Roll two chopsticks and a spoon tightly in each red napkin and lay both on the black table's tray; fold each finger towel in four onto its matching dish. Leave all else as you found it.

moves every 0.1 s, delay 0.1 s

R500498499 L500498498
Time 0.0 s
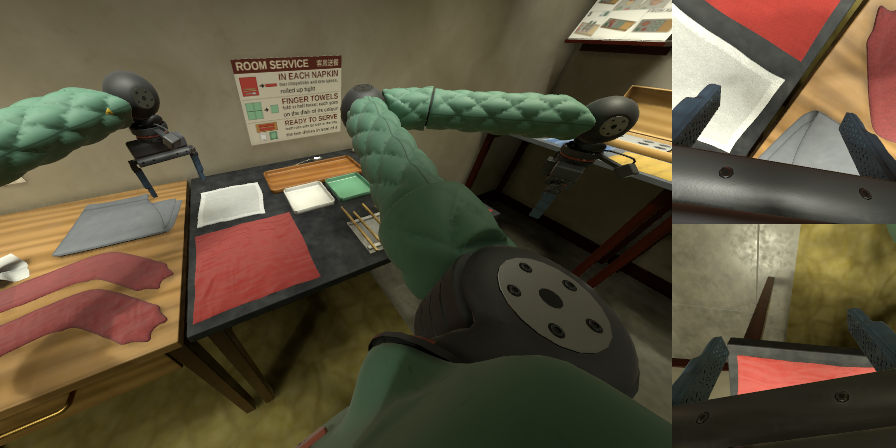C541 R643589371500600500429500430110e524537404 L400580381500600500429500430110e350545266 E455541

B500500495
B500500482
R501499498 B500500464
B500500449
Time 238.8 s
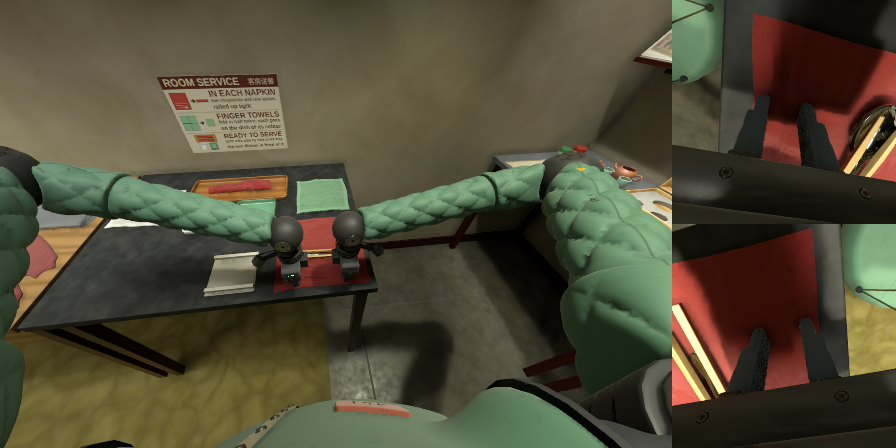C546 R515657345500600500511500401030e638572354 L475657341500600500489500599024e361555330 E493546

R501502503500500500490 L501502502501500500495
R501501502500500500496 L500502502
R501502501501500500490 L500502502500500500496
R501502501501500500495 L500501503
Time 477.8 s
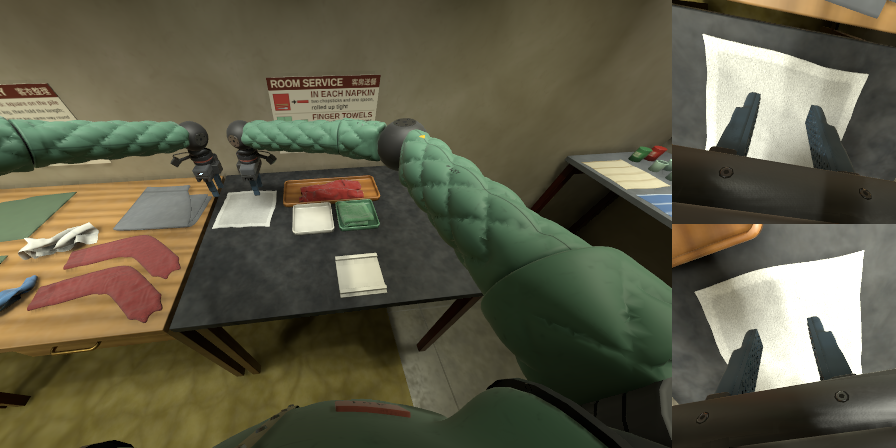C546 R431635424500600500505500400043e547561371 L393635422500600500494500600043e344538311 E493546

R503518500 L503518499e509515512
R502519500 L503519499e511513514
R502519500 L503518500
R502518500e486515496 L502518500
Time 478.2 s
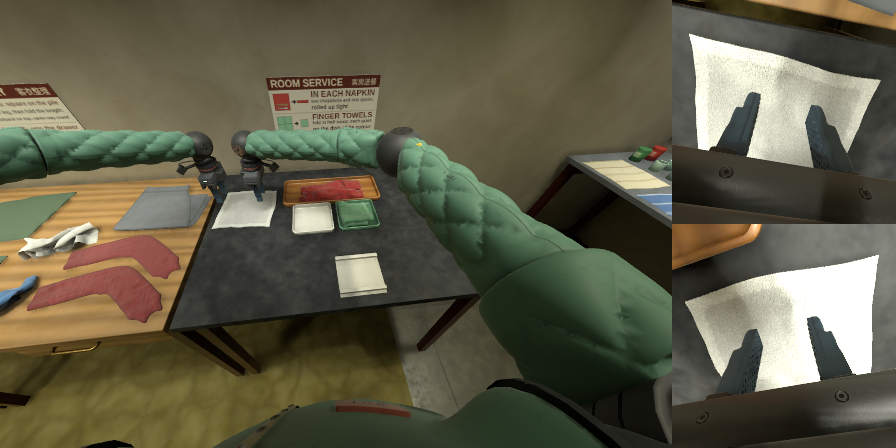C546 R432643424500600500505500400043e546566371 L394643422500600500494500600043e345541313 E493546

R502518500e485513496 L501518500
R502518500500499500500 L502517500
R502517499 L502516499
R501513499 L502514498
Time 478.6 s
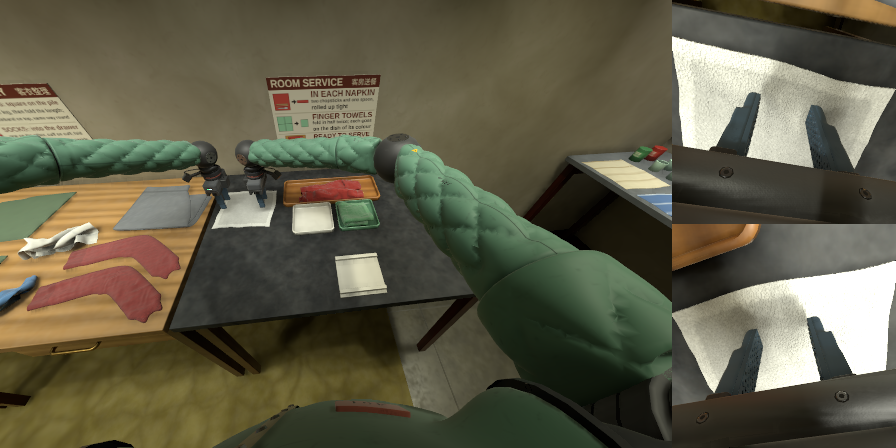C546 R432652425500600500506500400043e545570370 L394652422500600500494500600043e347545315 E493546

R501509499 L501511499
R501506499 L501506500
L501502499
R501500499
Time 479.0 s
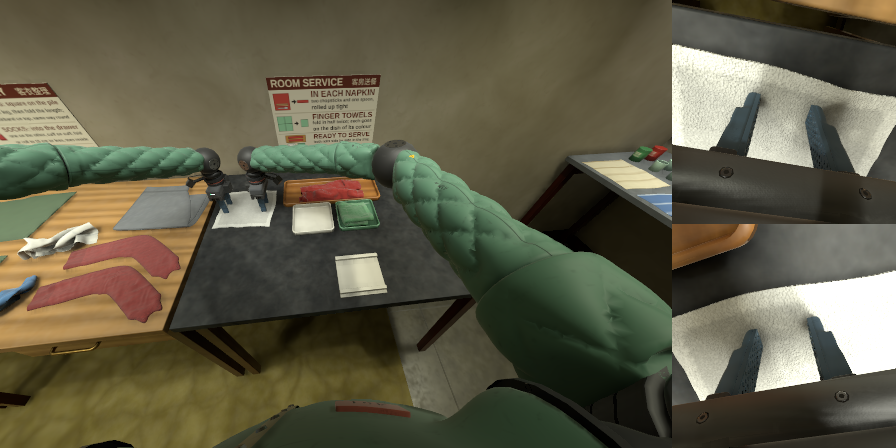C546 R432657424500600500506500400043e544573369 L394657422500600500494500600043e347548316 E493546

hold
hold
R501499499 L501499499
R501500499 L501500499
R501501499 L501501499
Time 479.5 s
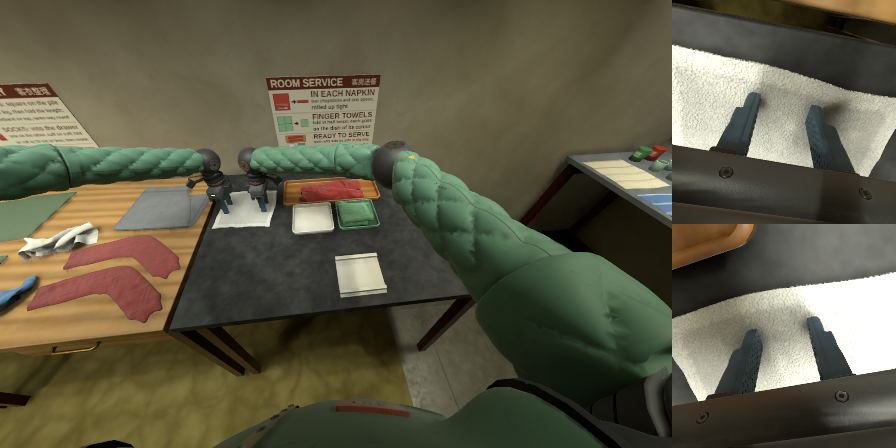C546 R432657424500600500506500400043e544573369 L394658422500600500494500600043e347548316 E493546

R501501499 L501501499
R501502499 L501501499
L501502499
R501502499500500500495 L501501499500500500494
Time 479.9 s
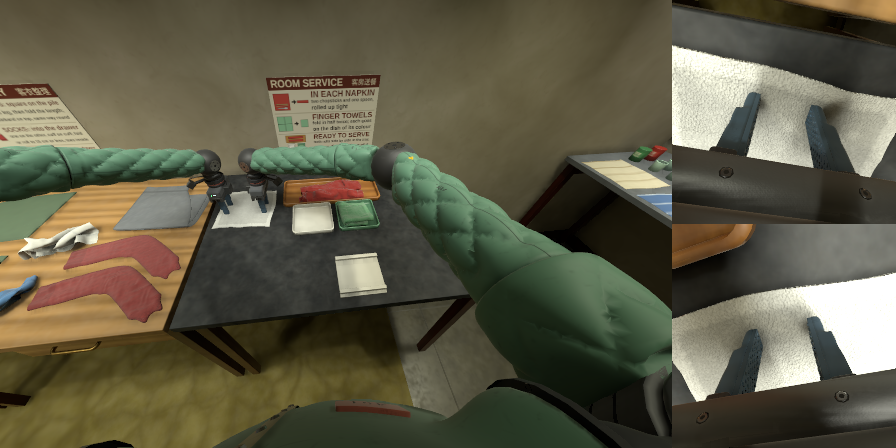C546 R432658425500600500506500400043e544574369 L394658422500600500494500600043e347548316 E493546

hold
L500502499
L501501499500500501490
R502501499 L501501499
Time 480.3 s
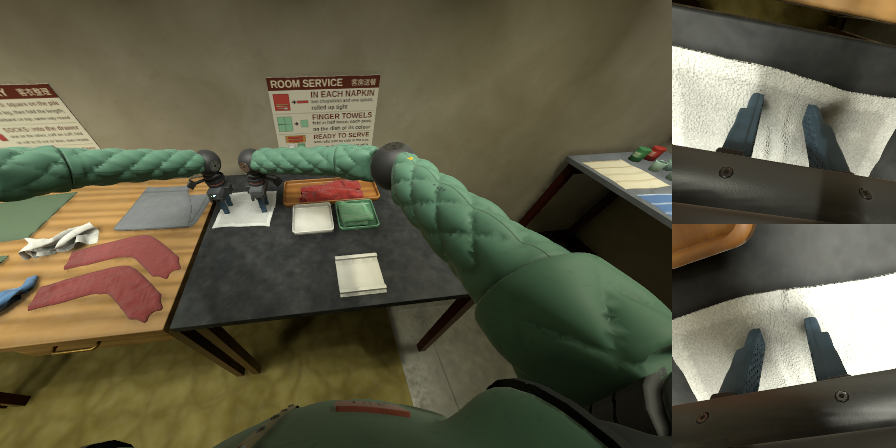C546 R432658425500600500506500400038e543574370 L394658423500600500494500600038e347549317 E493546

L501501499500500500509
hold
hold
hold
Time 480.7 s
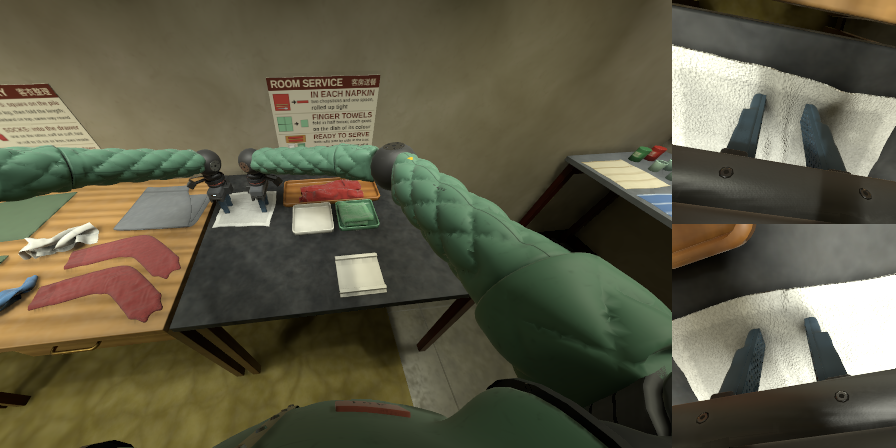C546 R432658425500600500506500400038e544574370 L394658423500600500494500600039e347549317 E493546

hold
R501501499500500500495 L501501499500500500494
hold
L501500498500500500493
hold
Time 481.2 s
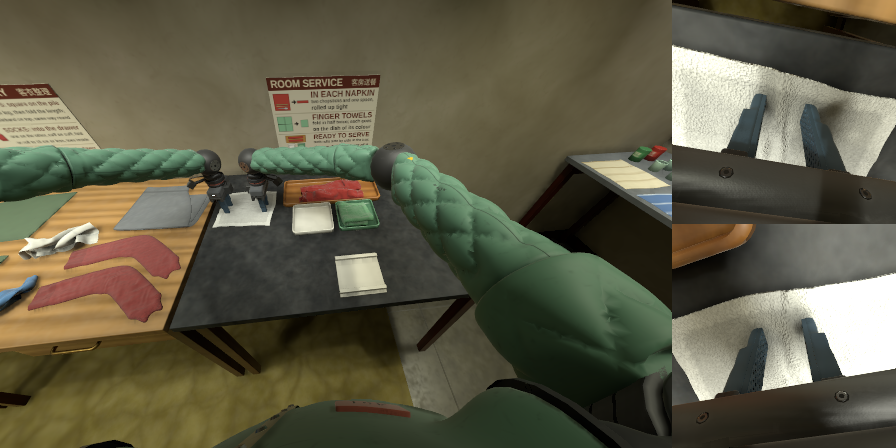C546 R432658425500600500506500400033e544574370 L394658423500600500494500600032e347549317 E493546

L501501498
hold
R502501499500500500495 L501501499500500501497
hold
hold
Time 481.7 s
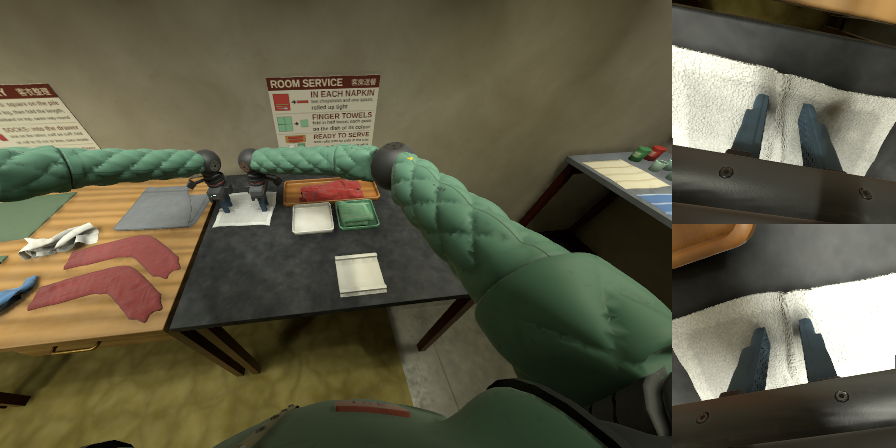C546 R432658425500600500506500400028e544574370 L394658423500600500494500600029e347549317 E493546

hold
R501502499500500500494 L501500498500500500493
L501501498
hold
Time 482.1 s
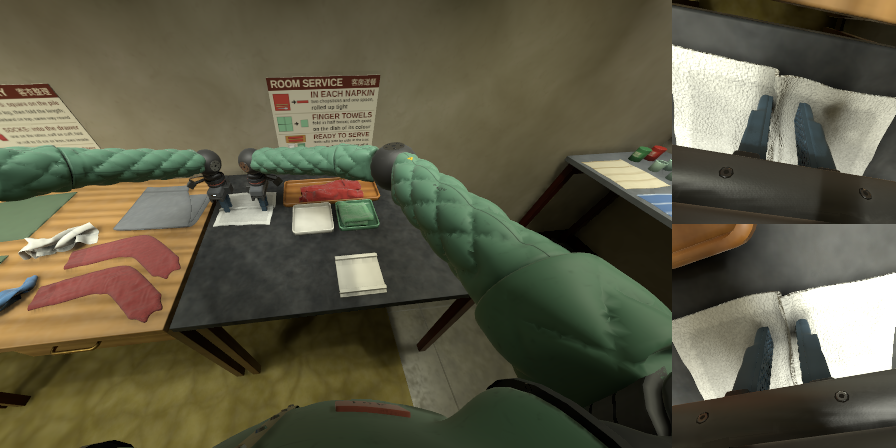C546 R432658425500600500506500400022e543574370 L394658423500600500494500600022e347549317 E493546

R502501499
R502501499500500500496 L501501499500500500497
hold
hold
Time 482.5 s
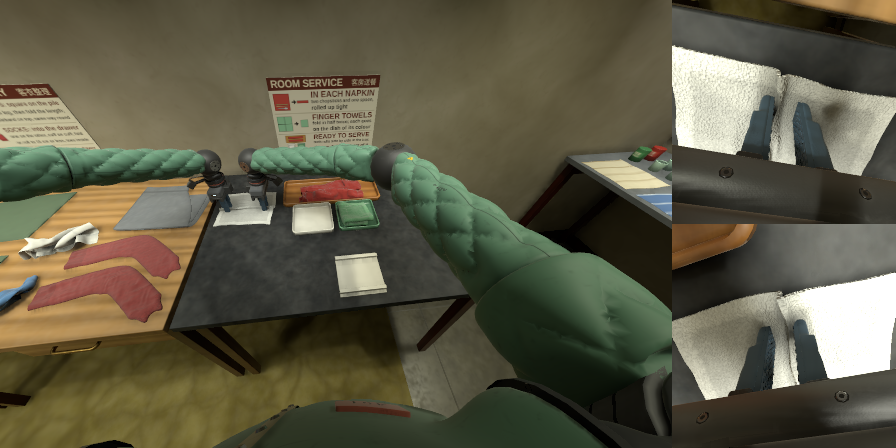C546 R432658425500600500506500400019e544574370 L394658423500600500494500600019e347549317 E493546

hold
R501501498500500500494 L501501499500500500493
hold
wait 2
R501501499500500500496 L501501499500500500496
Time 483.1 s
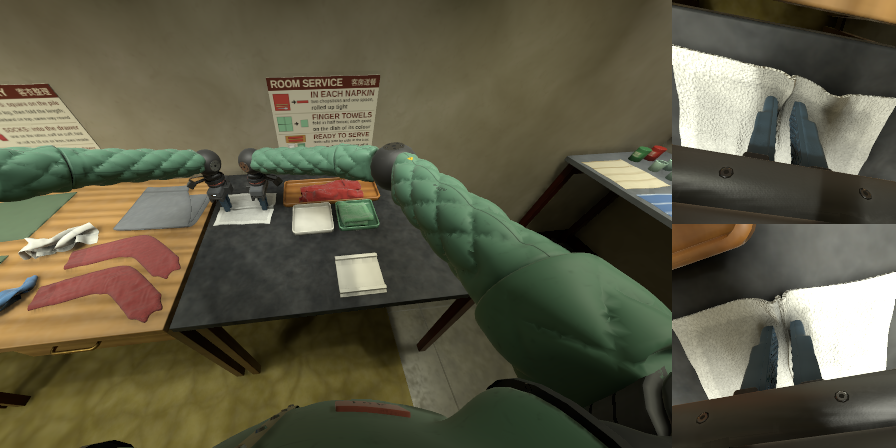C546 R432658425500600500506500400013e544574370 L394658423500600500494500600013e347549317 E493546

hold
hold
R502502499
R502502499501500500497 L501501499500500500497
R502501499
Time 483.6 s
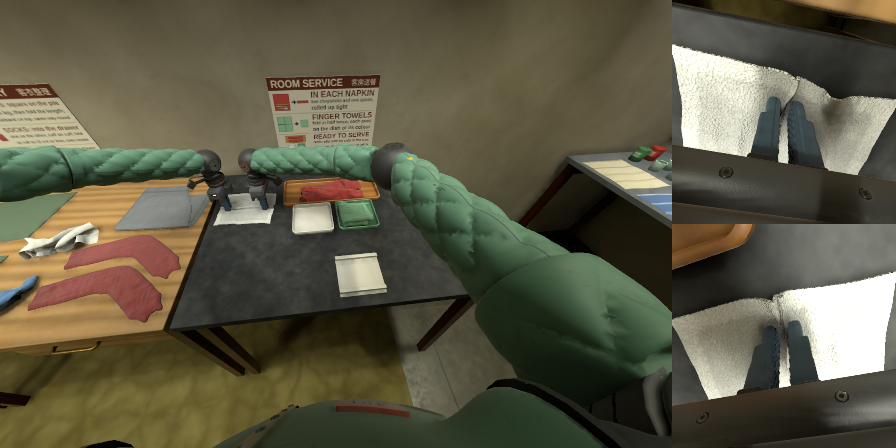C546 R432658425500600500506500400006e543574370 L394658423500600500494500600005e347549317 E493546

R502501499500500500500 L500501498500500501503
hold
L500501498500500500495
hold
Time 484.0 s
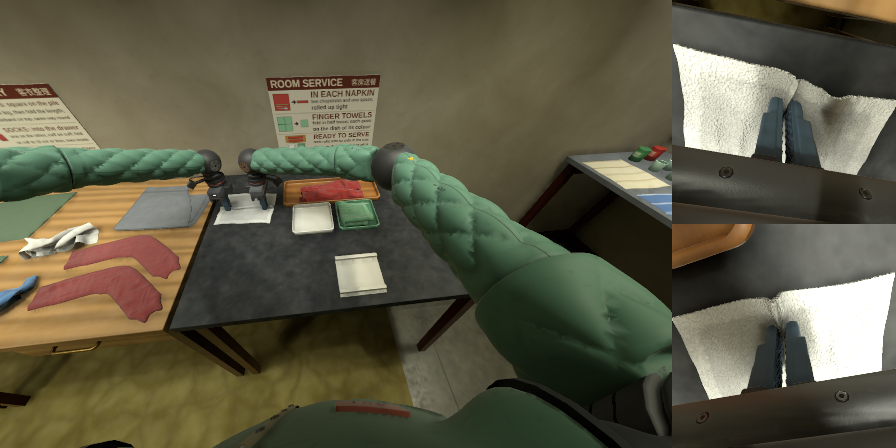C546 R432658425500600500506500400006e544574370 L394658423500600500494500600005e347549317 E493546

hold
hold
hold
hold
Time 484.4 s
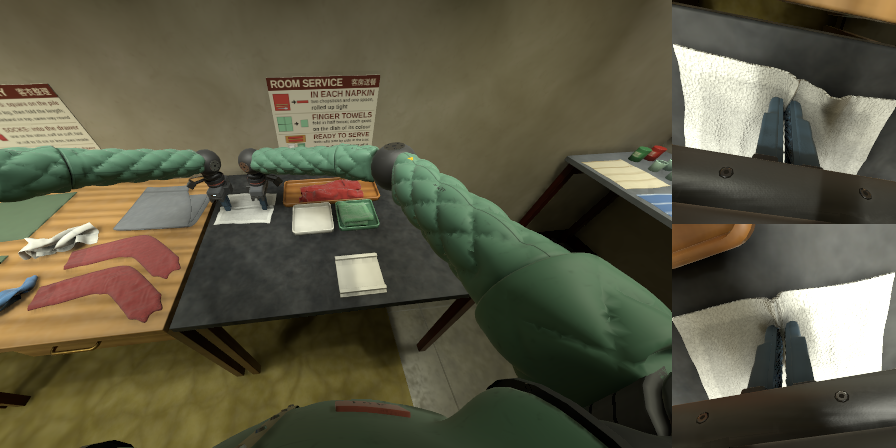C546 R432658425500600500506500400006e544574370 L394658423501600500494500600003e347549316 E493546

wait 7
R502502500
hold
R502501499
hold
hold
hold
hold
R502502499
hold
R502501499
hold
hold
hold
hold
R502502499
hold
R502501499
hold
hold
hold
R502502499
hold
R502501499
hold
hold
hold
hold
R502502499
hold
R502501499
hold
hold
hold
R502502499
hold
R502501499
hold
hold
hold
R502502499
hold
hold
hold
R502499499 L500499499
R502495499 L500495499
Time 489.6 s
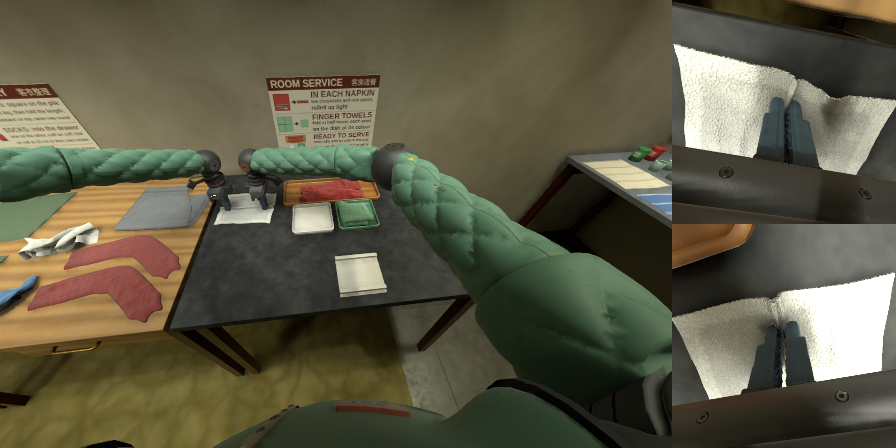C546 R432658425500600500506500400005e544575370 L394658423501600500494500600003e347549316 E493546

R502490499 L501490498
R502485499 L501485498
R502481499 L501481498
R501479498 L501479498
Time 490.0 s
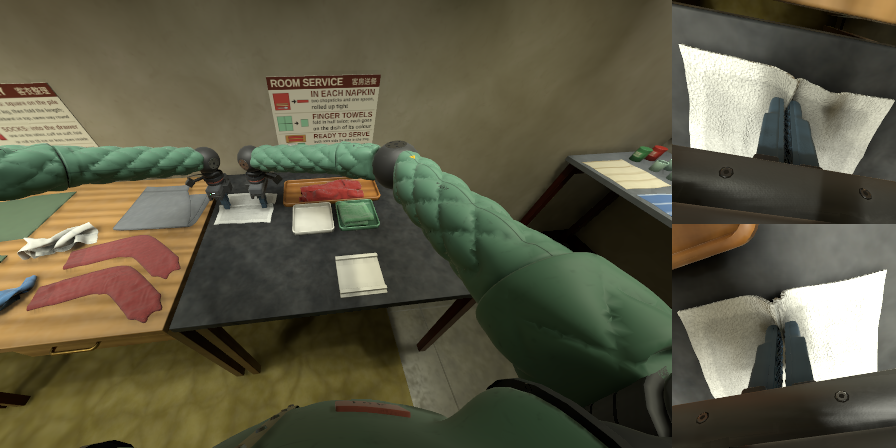C546 R432655424500600500506500400005e545573369 L395655422501600500494500600003e347547315 E493546

R500478499 L500478499e505495505
R500478499 L500478499
R501479499 L501479499
R501479499500499500500e492492499 L501479498
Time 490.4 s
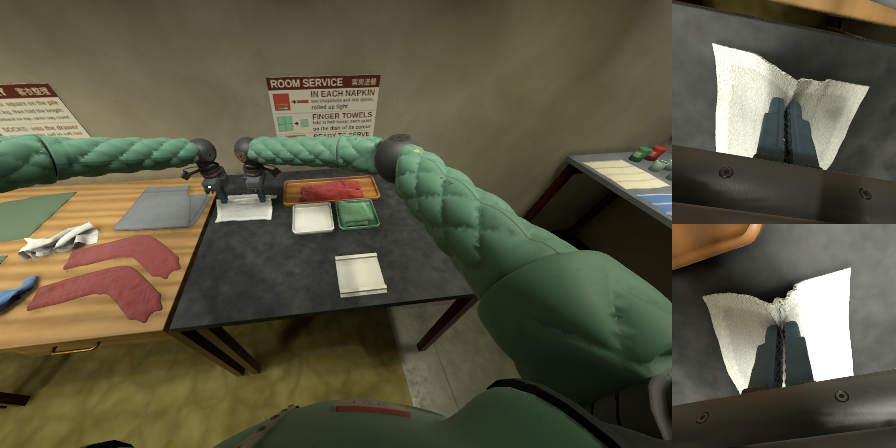C546 R432647425500600500506500400005e546569370 L394647422500600500494500600003e346543314 E493546

R501479499 L501478497500499501500
R501479499500498500500 L501478497
R502479499500498500500 L502479497500498500500
R502479499500498500500 L502479497
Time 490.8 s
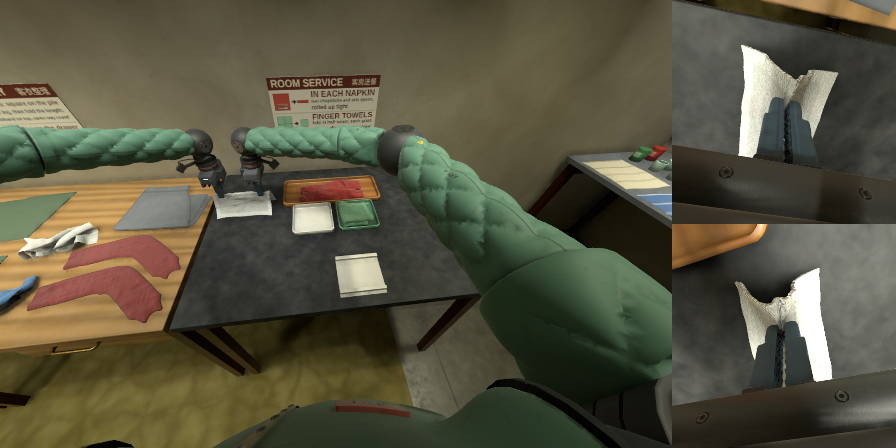C546 R432639424500600500507500400005e547564371 L394639421500600500493500600003e344540312 E493546

R502481499 L501481497499498500500e505496505
R501484499500499500500 L501483497
R501487500500499500500 L501486498500499500500
R501490499 L501490498
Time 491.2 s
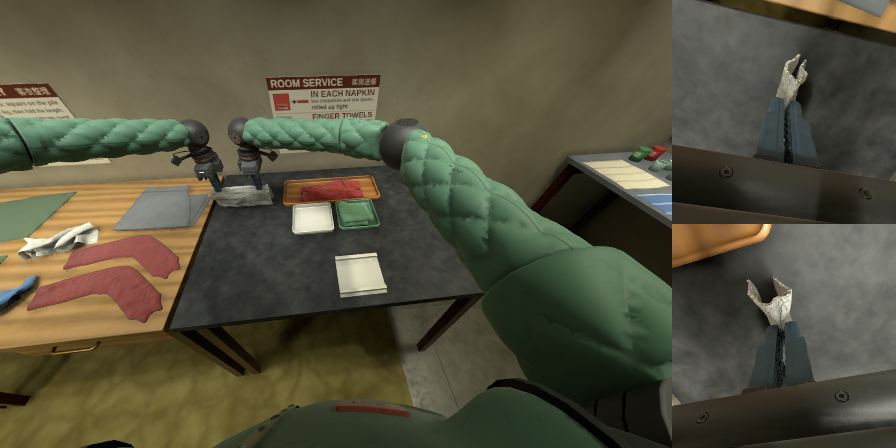C546 R432632425500600500510500400005e548561371 L395632421500600500490500600003e344536311 E493546

hold
hold
L501498499
hold
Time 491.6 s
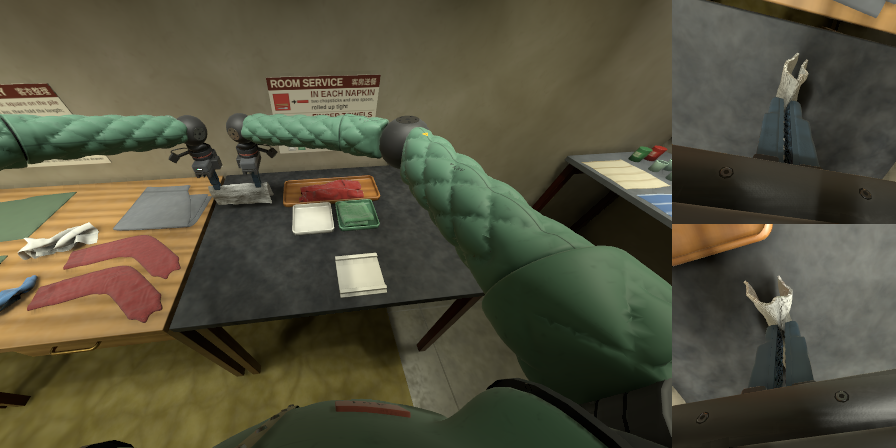C546 R432629425500600500510500401005e548560372 L395630421500600500490500599003e343536310 E493546

hold
hold
hold
R501498499
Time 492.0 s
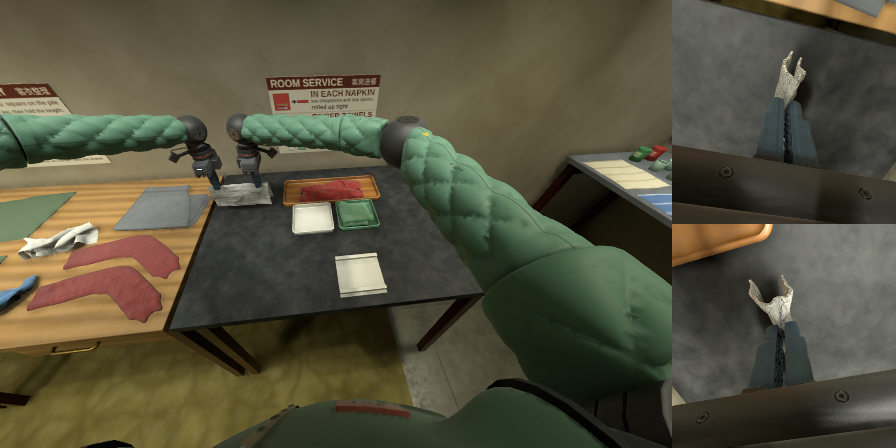C546 R432630425500600500510500401005e548560371 L395630420500600500490500599003e343536310 E493546

R501498499501500500500 L501499499
R501500498502499500500 L501500498502500501500
R502502497504499501500 L501502497504499501500
R502504496507500501500 L501503495507499501500
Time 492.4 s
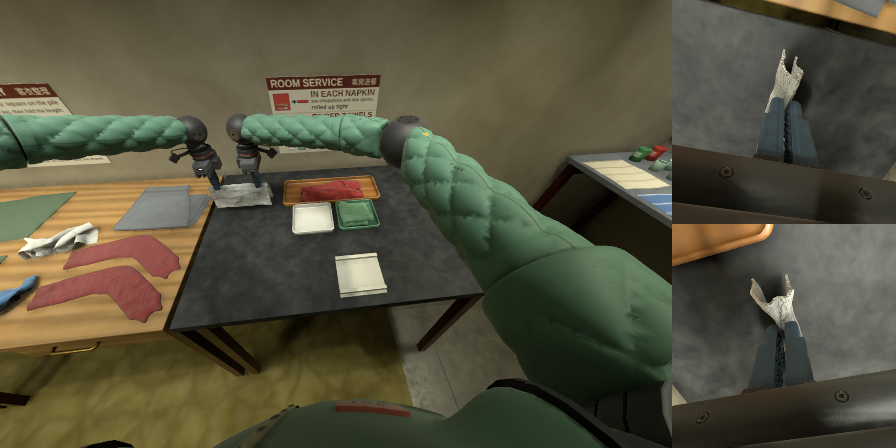C546 R432630424500600501511501401005e548559371 L395630420500600501490499599003e343536309 E493546

R502505495509500501500e499501500 L502505494508499501500
R501506492510499501500 L502506492510500502500
R502506490510499501500 L502507490510500501500
R503506488509500501500 L502506488509500501500e493506492
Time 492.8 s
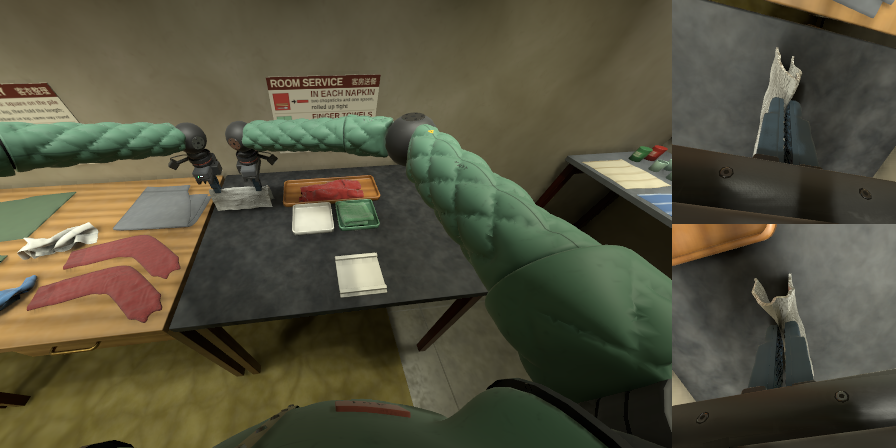C546 R432632423499599512511513401005e552558372 L395633419498599512489488599003e339536305 E493546

R503506486508500501500 L502506486508500501500e493503491
R502506486508500501500 L503505486509500501500
R503506486508500501500 L502506486509500501500
R502506486508500501500 L502506486508500501500
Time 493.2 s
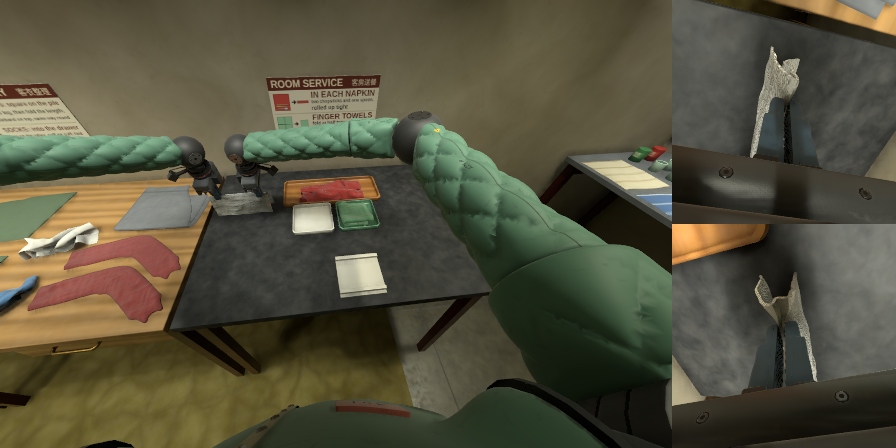C546 R433636418497597525511525404005e555558373 L395636414497597524489476596003e334537299 E493546

R503506486508500501500 L502506486508500501500
R503507487507500501500 L503507487508500501500
R503507487507500501500 L503507487507500501500
R502508487507500501500 L502508487507500501500
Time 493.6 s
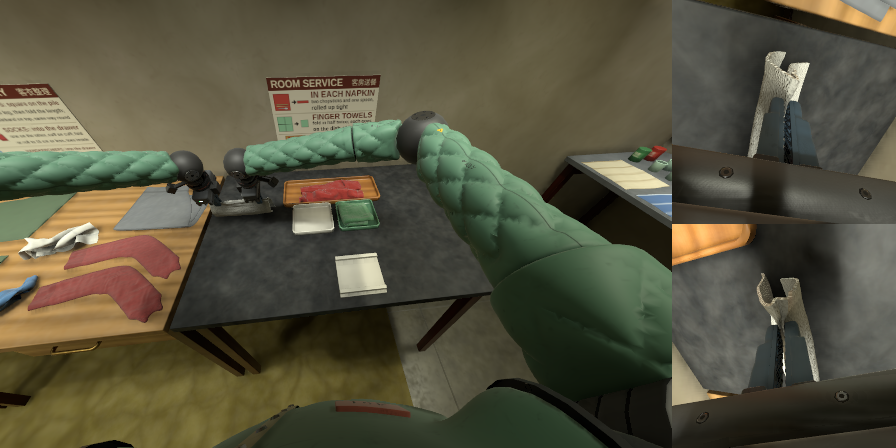C546 R434639413496594535511535407005e558558373 L396639409496594535489465593003e330539293 E493546

R502509487507500501500 L502508487507500501500
R502508487506500501500 L502508487507500501500
R503508487506500501500e496506499 L502508487507500501500
R503508487507500501500e495506499 L503508487507500501500
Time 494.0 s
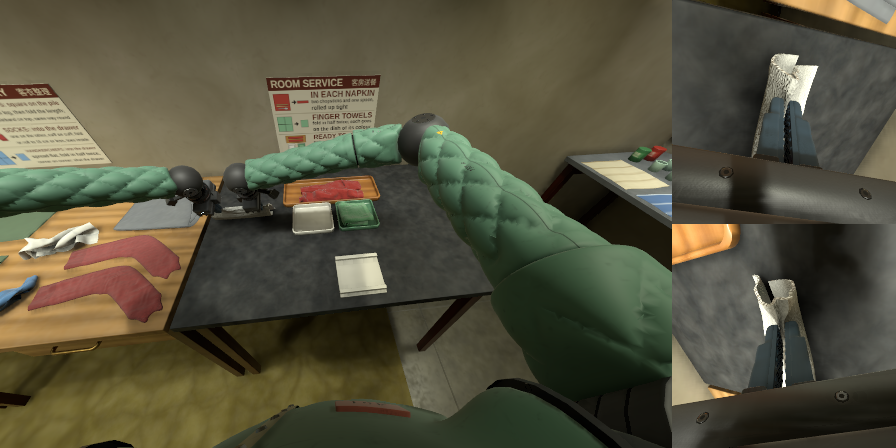C546 R434643408495590544510544411005e559559373 L396643404495590544490456589003e327543288 E493546

R503507488507500501500e493507499 L503507487507500501500
R503509486506500500500e493510499 L502509487506500501500
R502508487506500500500e492508499 L502508487506500501500
R502509487506500501500e492510499 L502509487506500501500
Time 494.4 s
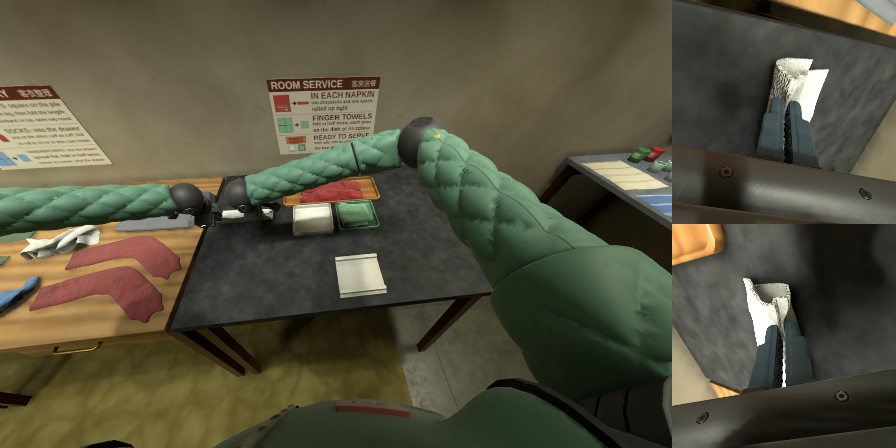C546 R435648403494585552510552415005e559561373 L397648399494585552490448585003e325547284 E493546

R502508488505500501500e494509499 L502508487506500501500
R503508487505500501500 L503508487505500500500
R503508486505500500500 L503508487505500500500
R503508486505500500500 L502508487505500501500
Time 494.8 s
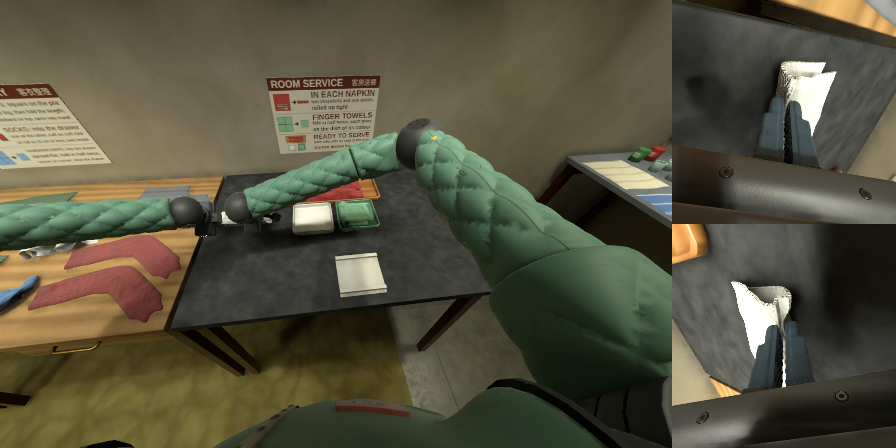C546 R435651398493581558509559420005e558562373 L398651394493581558491441580003e323551280 E493546

R502507487504500500500 L502506487505500501500e499508497
R503505488503501501500 L502505487
R503503489 L502502489502500500500
R503502491501500500500 L502502491
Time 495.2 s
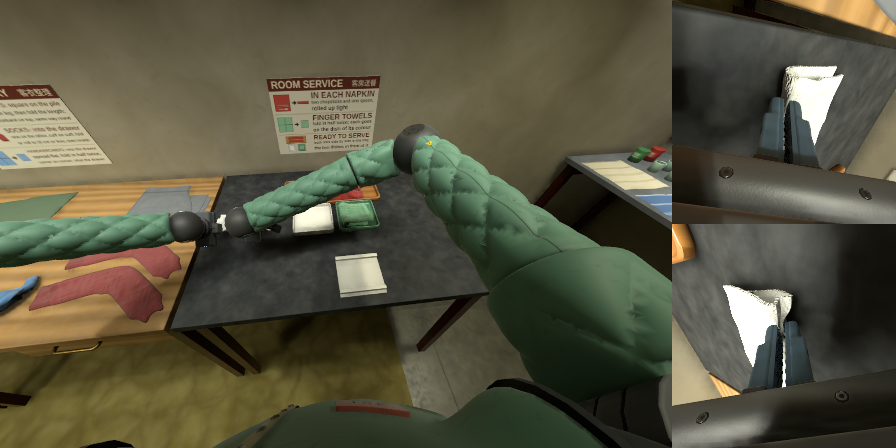C546 R436655393493577563509563423005e557565373 L398655389493577563491437577003e321555276 E493546

R502500494 L502501493501500501500
R501500496501500500500
hold
hold
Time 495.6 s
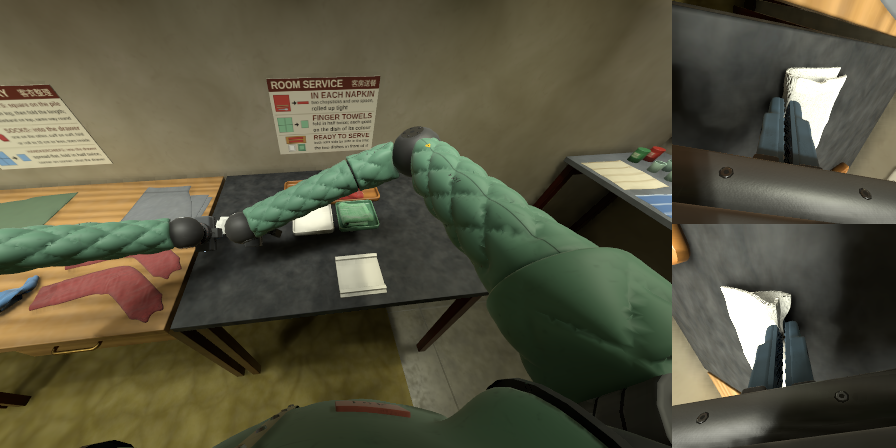C546 R436656391493577564509564424005e556566373 L399657386492577564492436576003e321556275 E493546

hold
R501497499500500500504 L500497499500500500510
R501497499500500500510 L500497499500500499511
R501497499 L500496499
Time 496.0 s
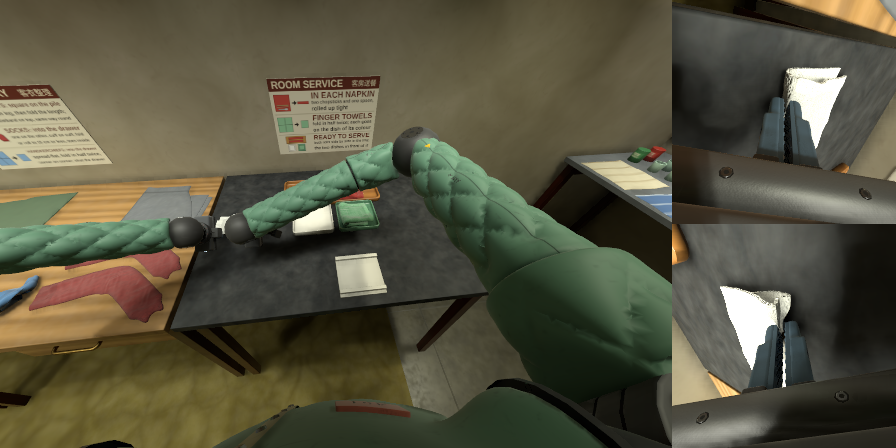C546 R436656391493576564509564424013e556566373 L398656386492577564492436576013e321556275 E493546

R501497499500500500503 L501496499501500500504
R501496499
L501497499
hold
